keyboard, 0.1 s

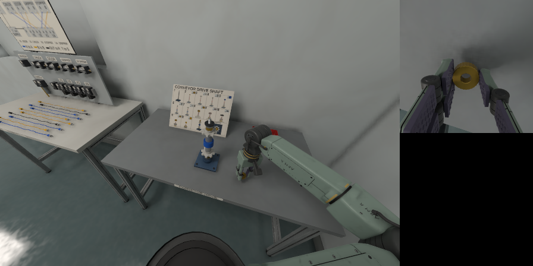R 208 560 358, 0 100 0, 99 0 13, 30. Base. Camera 604, 0 65 76, 100 0 0

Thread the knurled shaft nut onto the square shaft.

> a6 r20 w4 x10
